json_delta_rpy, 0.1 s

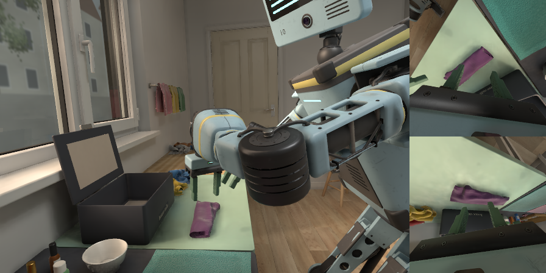R 430 -56 101, 51 33 -79, -57 82 -3, 45. L 491 115 127, 9 -14 -99, 83 56 0, 60. Base. Camera 390 794 389, 14 -98 -14, -99 -13 -5

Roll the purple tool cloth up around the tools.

{"right": {"position": {"x": 2.0, "y": -1.7, "z": -3.6}, "rotation": {"roll": 0.1, "pitch": 0.1, "yaw": -3.6}}, "left": {"position": {"x": 1.7, "y": -7.7, "z": -4.7}, "rotation": {"roll": 0.6, "pitch": 0.3, "yaw": -3.4}, "grip": 0.62}}
